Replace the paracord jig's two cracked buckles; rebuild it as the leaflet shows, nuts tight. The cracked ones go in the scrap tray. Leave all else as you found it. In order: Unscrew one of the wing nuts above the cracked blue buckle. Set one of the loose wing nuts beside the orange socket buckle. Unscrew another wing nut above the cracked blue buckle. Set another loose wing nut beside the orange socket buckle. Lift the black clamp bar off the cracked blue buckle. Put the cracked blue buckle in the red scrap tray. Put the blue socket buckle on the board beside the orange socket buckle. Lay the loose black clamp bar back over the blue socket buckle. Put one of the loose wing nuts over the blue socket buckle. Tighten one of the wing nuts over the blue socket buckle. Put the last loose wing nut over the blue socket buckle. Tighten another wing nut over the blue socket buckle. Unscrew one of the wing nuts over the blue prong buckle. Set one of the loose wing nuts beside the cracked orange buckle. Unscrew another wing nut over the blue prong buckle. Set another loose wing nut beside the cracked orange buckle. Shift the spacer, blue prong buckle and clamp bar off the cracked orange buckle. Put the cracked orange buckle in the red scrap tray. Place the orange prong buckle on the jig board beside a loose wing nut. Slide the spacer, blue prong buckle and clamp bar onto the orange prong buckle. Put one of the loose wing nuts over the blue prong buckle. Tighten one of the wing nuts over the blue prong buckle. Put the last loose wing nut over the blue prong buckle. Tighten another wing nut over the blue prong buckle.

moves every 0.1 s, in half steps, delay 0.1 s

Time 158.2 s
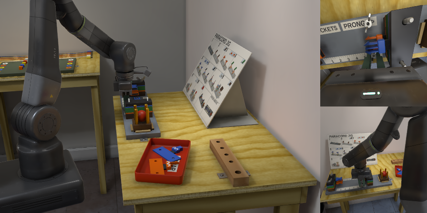C521 R463636600500600499509499400014e412512559

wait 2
R498486499
R498470499
R501448498
R501432498
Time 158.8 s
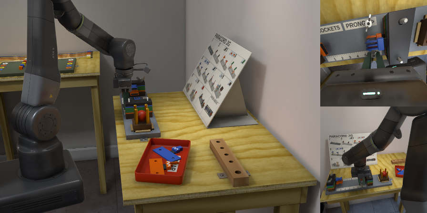C521 R463631600500600499509499400014e410511557

R499426497500496500500
R501430494500488500500
R505448480500474500500
R510466465500462500500
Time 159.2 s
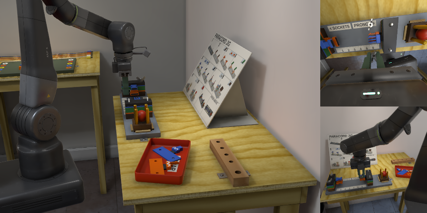C521 R463616599500600500516500401014e404510548

R514486449500456500500
R516502441500456500500
R511512457500464500500
R506514478498474499500
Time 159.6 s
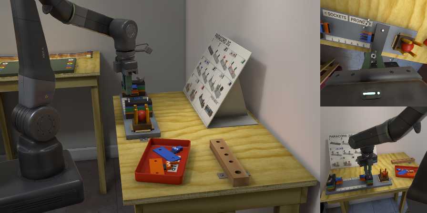C521 R466614588500600500546500411014e401509543

R502510492498486499500
R501504498
hold
hold
R498502499
